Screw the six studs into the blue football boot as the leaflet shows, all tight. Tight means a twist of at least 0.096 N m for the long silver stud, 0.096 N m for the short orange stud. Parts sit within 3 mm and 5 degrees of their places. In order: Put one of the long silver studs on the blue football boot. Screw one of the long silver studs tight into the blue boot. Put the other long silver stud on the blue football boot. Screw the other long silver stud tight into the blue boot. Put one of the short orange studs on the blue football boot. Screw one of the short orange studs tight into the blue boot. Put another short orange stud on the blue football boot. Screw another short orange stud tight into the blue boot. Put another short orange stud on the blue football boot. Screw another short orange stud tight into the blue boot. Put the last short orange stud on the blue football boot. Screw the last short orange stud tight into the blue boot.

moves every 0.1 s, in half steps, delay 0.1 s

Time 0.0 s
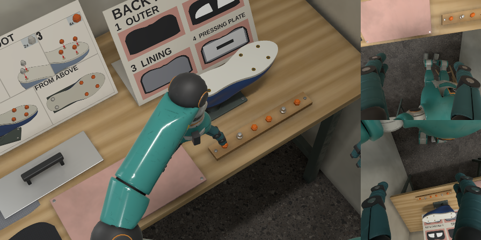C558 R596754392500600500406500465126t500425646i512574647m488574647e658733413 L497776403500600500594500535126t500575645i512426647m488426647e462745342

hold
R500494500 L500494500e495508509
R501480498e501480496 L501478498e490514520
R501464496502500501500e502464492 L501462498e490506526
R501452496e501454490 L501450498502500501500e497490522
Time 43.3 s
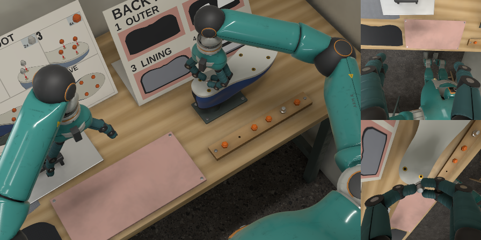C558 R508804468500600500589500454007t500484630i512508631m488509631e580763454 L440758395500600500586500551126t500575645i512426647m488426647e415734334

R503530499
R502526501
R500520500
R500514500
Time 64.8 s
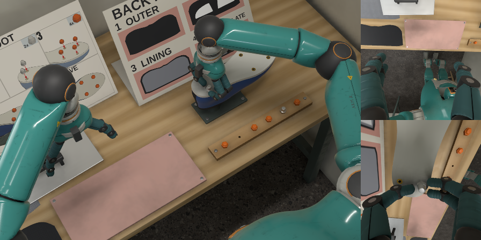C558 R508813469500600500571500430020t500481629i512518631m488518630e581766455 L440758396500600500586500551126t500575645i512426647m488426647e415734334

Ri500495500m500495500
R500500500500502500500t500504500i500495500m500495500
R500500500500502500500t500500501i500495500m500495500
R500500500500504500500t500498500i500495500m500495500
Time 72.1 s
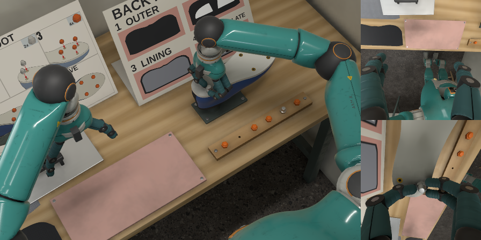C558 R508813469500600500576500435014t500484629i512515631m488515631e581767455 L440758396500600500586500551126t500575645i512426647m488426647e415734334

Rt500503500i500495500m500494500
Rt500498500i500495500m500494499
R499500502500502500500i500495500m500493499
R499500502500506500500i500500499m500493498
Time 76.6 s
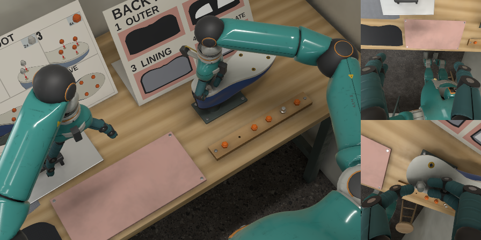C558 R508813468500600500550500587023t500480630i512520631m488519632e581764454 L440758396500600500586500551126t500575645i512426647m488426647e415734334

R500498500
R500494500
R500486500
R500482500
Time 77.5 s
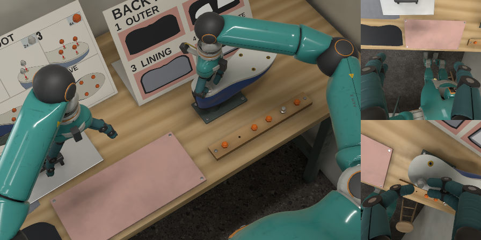C558 R508810468500600500550500587021t500480630i512518631m488519631e581763454 L440758396500600500586500551126t500575645i512426647m488426647e415734334

R513466500
R552468500500494500500e551478497
R597480499500486500500
R618490499500480500500
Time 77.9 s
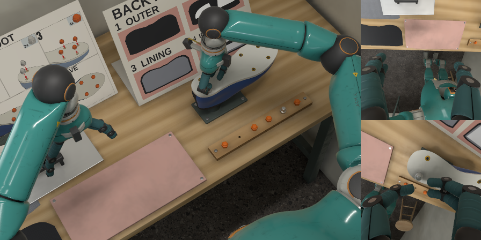C558 R510805468500600500549500587021t500480630i512518631m488519631e586760454 L440758395500600500586500551126t500575645i512426647m488426647e415734334

R618498499500478500500
R616500498501476498500
R616504498499476497500
R613514499498476499500
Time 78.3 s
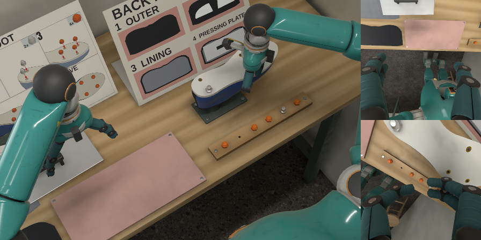C558 R539803468500600501533500594021t500480630i512518631m488519631e610758449 L440758396501600500586499551126t500575645i512426647m488426647e415734334

R603532498498476499500
R568566502500476500500
R532598504501476498500
R509602505501476498500e506520500
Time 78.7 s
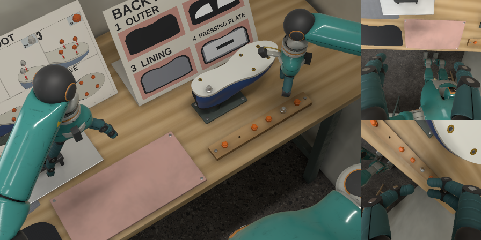C558 R558808468499600500518500598021t500480630i512518631m488519631e629758440 L440757395500600500586499551126t500575645i512426647m488426647e415734334

R499588504500476500500e496516505
R499562504500482500500e498518506
R499538502500488500500e499516504
R500518500e497502501
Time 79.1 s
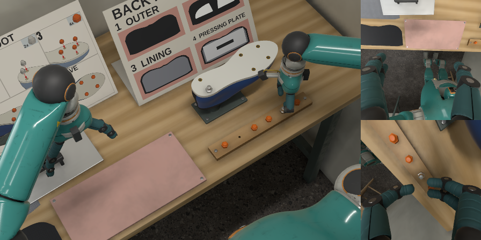C558 R561830469500600500499500600021t500480630i512518631m488519631e630762441 L440758396500600500586500551126t500575645i512426647m488426647e415734334

hold
hold
hold
R499516502
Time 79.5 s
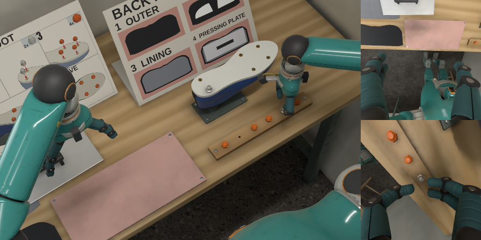C558 R561832469500600500496500600021t500480630i512518631m488519631e629763441 L440757395500600500586500551126t500575645i512426647m488426647e415734334

R499534502
R500538500
R500532500
R500526500
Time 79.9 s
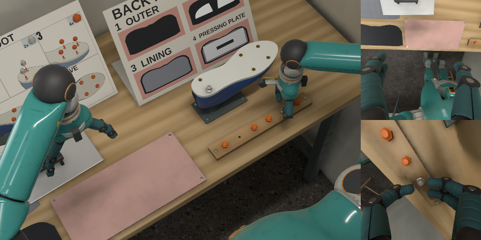C558 R561838469500600500496500600021t500480630i512518631m488519631e629765442 L440758396500600500586500551126t500575645i512426647m488426647e415734334

R500520500
R500514500
R500508500
hold
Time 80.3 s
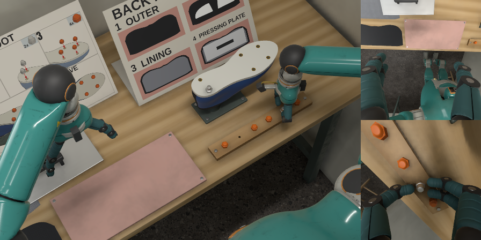C558 R560842469500600500496500600021t500480630i512518631m488519631e629767442 L440758396500600500586500551126t500575645i512426647m488426647e415734334

hold
hold
Rt500505500i500495500m500495500
hold
Ri500495500m500495500
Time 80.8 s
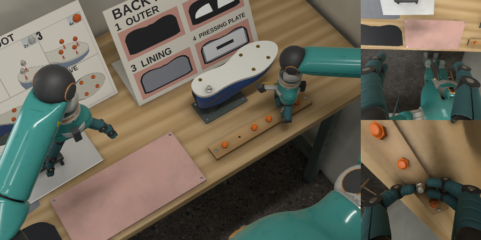C558 R560843469500600500496500600017t500482630i512516631m488517631e629767442 L440758396500600500586500551126t500575645i512426647m488426647e415734334

Rt500503500i500495500m500495500
Rt500503500i500495500m500495500
Rt500504500i500495500m500495500
Rt500499500i500495500m500500499
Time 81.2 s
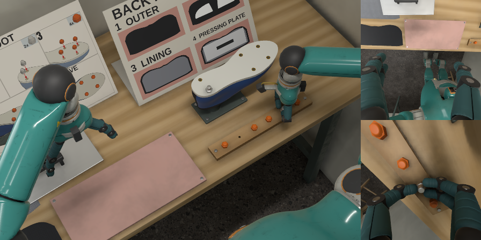C558 R561843469500600500496500600008t500486630i512510631m488512631e629767442 L440758396500600500586500551126t500575645i512426647m488426647e415734334

Rt500498499i500495500m500500499
Rt500502498i500499499m500497498
Rt500504498i500499498
Rm500497499
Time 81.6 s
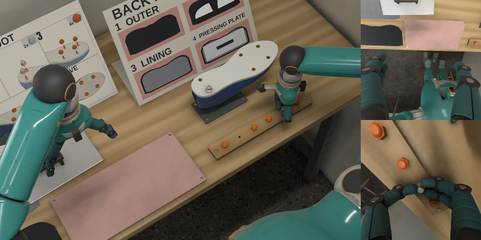C558 R560843469500600500496500600007t500485630i512508631m488511631e629767442 L440758396500600500586500551126t500575645i512426647m488426647e415734334

Rt500503499
R500498500
R500494500
R500486500
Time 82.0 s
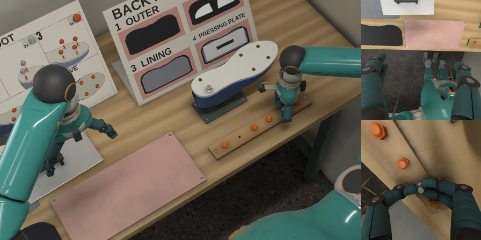C558 R561842469500600500496500600007t500486630i512508631m488511631e629767442 L440758396500600500586500551126t500575645i512426647m488426647e415734334

R500480500
R500472500
R500464500
R501446498500494500500
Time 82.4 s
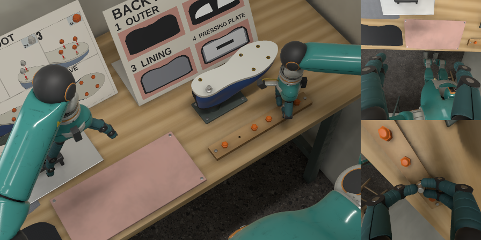C558 R561837469500600500496500600007t500486630i512508631m488511631e629765442 L440758396500600500586500551126t500575645i512426647m488426647e415734334

R501422498500484500500
R503406497500466500500
R503402497500442500500
R490404497498428499500i500499500m500496498
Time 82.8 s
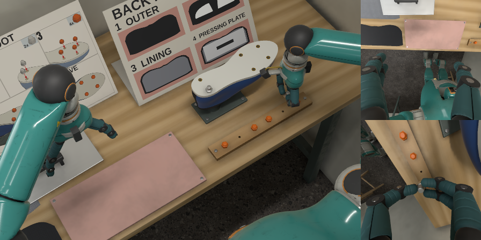C558 R561820469500600500477499597007t500486630i512508630m488511631e630760440 L440758396500600500586500551126t500575645i512426647m488426647e415734334

R472412502498426499500
R445436508500426500500e446496532
R421464513500424500500e426506542
R407486515501424498500e411512546
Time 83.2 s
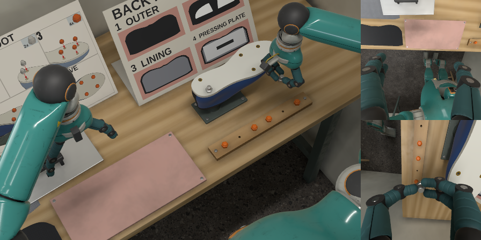C558 R552803469499600500429500570007t500486630i512508631m488511631e625758443 L440758395500600500586500551126t500575645i512426647m488426647e415734334

R403496516501424498500e406514540
R401500515500426500500e402510532
R401502515500426500500
R400500517501424503500
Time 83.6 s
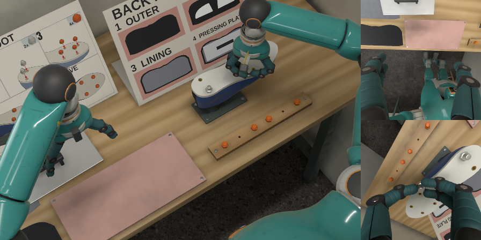C558 R531802473501600499402501520007t500486630i512508631m488511631e604760452 L440758396500600500586500551126t500575645i512426647m488426647e415734334

R403502516501424503500
R409500516502430501500
R419500512502436501500
R434500509502450501500
